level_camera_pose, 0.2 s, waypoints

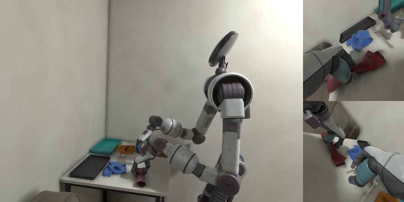R -26 602 1472, 0 100 0, -80 0 -60, 30, tips 21 33 153, 30 83 154, 5 83 154. L -29 679 1274, 0 100 0, 100 0 4, 15, tips 22 -43 152, 30 -76 153, 6 -79 154. Base. Camera 704, 1 14 99, 100 -6 0
R494650618500600500420500440030t500500500i500500500m500500500 L493670569500600500600500504015t500500500i500500500m500500500 B500500500

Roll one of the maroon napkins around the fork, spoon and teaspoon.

L493670569500600500600500504000t500497499i500502500m500502499
